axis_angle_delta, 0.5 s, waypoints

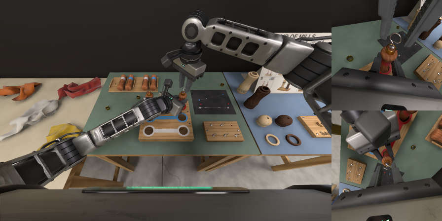R 457 -78 167, -1 -1 -100, 80 60 -2, 26. L 458 -78 89, 63 -62 -47, -70 -71 0, 27. Base. Head 0 55. Camera 112 0 487, 57 0 -82, 0 -100 0

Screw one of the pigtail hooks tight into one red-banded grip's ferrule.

right position: 0.0 0.0 -0.1; rotation: -0.02 0.01 1.00 62.0; gripper: 0.0
left position: -0.1 0.0 0.0; rotation: -0.05 1.00 -0.09 0.2; gripper: 1.7
base: 0.0 0.0 0.0
